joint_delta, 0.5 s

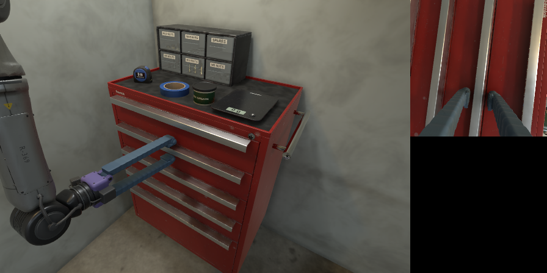R joints -5 95 100 49 -91 -79, 813 -248 101, 69 -70 -15, 11 -11 99, 48. Torso joints 362. Camera 173 -223 571, 81 -21 -54, -23 -97 4

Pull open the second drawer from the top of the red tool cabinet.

R504498499494503496460
